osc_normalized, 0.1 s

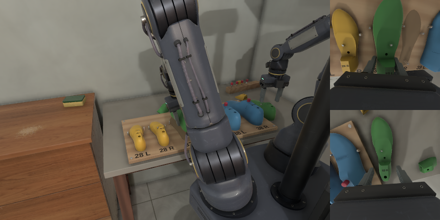R 319 -346 83, 0 0 -100, -41 -91 0, 65. L 367 101 78, -3 -21 -98, -17 -96 21, 49. Base. Camera -195 458 499, 79 -38 -49, -45 -89 -3

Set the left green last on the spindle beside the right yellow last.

[0.002, 0.004, -0.057, 0.000, 0.000, 0.000, -0.18, 0.003, 0.004, -0.009, 0.007, 0.001, 0.000, 0.28, 0.000, 0.000, 0.000]
